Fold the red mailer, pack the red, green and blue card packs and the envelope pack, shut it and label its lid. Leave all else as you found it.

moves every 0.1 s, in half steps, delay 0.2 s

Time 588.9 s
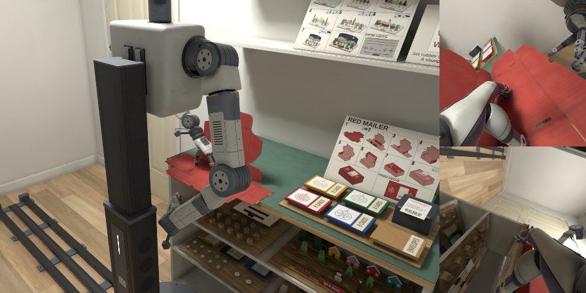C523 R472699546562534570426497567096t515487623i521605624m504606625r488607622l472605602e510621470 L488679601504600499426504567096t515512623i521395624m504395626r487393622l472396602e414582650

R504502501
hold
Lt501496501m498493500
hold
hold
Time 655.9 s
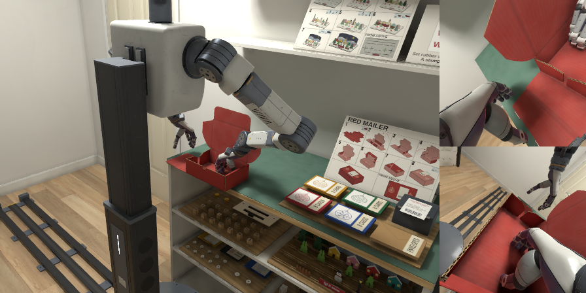C523 R510679584500600501428499570063t515506624i521584625m504584625r488586622l472588609e563597502 L460668635486598490419483445083t515502625i521404625m504405626r488403622l472403606e388563653

L489496487482478469500t500491500i500508500r500510500l500506500
Ri499503500 L490496488482478469500t500491500i500504500m500505500r500505500l500505500
Rt500505500i499503500 L490498488482478471500t500500499i500501500m500502500r500505500l500505500
L490498488480478471500t501488499i500509499m500507499
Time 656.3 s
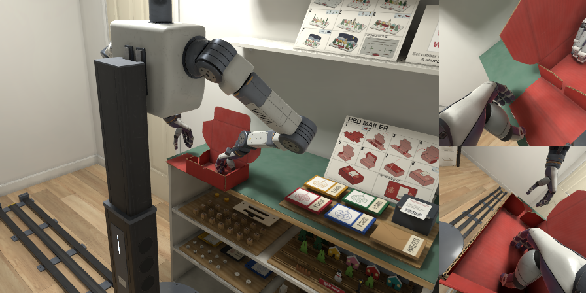C523 R510679584500600501428499570064t515507624i521585626m504586625r488586622l472588609e563597502 L459667633503598481423490437058t515491625i521419626m504418626r488417622l472415609e379564649

Rt500506500 L489500487482478469500t500497499i500503499m500502499
Ri499503500 L487502487482478469500t501483498i500509499m500505499
Ri499503500 L482502488482476469500t500503500i500496500m500499500
L484502488485480474500
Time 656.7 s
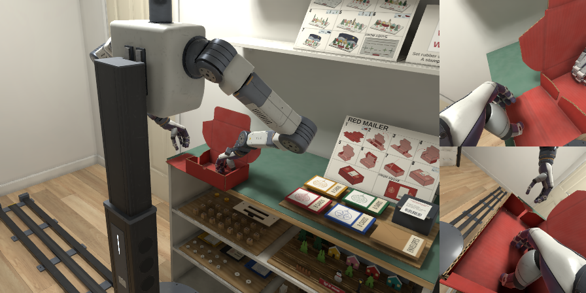C523 R510679584500600501428499570064t515507624i521585626m504586625r488586622l472588609e563597502 L457666629523593472431495428045t515483624i521425625m504423625r488421622l472420609e369566643

Rt500506500m500502501 L487504493489488483500
L492504498493494492500
L494506501497496495500
Rt500507500 L494504501497496495500
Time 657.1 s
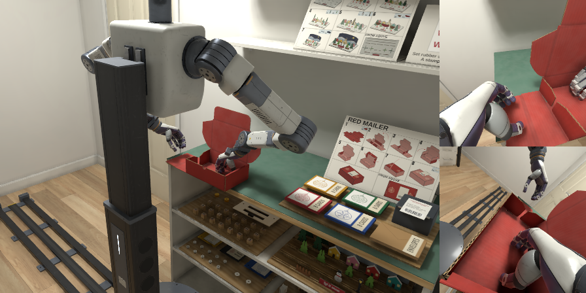C523 R510679583500600501428499570064t515507624i521585625m504586625r488586622l472588609e563597502 L454666626546583467442500419045t515483624i521423625m504423625r488422622l472420609e362569637

Ri499504500 L492506498495494495500
Rt500507501 L492506500495494495500
L497506495495496493500e490508488
Rm501501502 L504504493495498493500e478520470
